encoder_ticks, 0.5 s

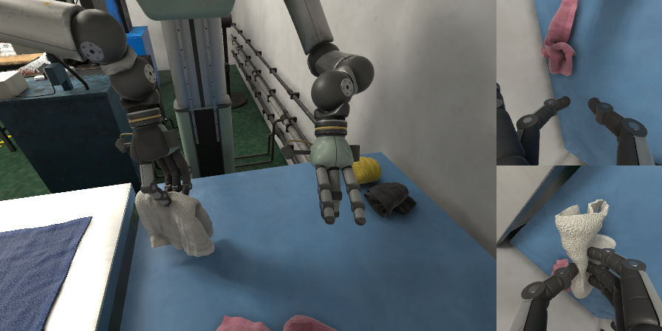R joints 72 34 -97 112 -65 -41 8, 511 -91 1010, 40 10 -91, -81 50 -30, 7, tips 0 -9 144, 23 19 146, 0 15 148, -23 20 146. L joints 10 25 -12 102 -48 -56 55, 610 212 999, 59 -16 -79, -76 21 -61, 24, tips 0 22 145, 23 -103 129, 0 -20 146, -23 -102 129. Torso joints 936. Base. Camera 904 4 1378, -77 14 -62, 19 98 -2
2866,2435,950,3317,1304,1580,2143,7,0,-9,144,23,19,146,0,15,148,-23,20,146,2167,2338,1912,3212,1499,1411,2672,24,0,22,145,23,-103,129,0,-20,146,-23,-102,129,936,0,0,2048

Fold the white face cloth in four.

2880,2438,915,3326,1346,1561,1895,0,0,-5,142,23,19,146,0,7,145,-23,19,146,2167,2338,1912,3212,1499,1411,2672,24,0,22,145,23,-103,129,0,-21,147,-23,-102,129,936,0,0,2048
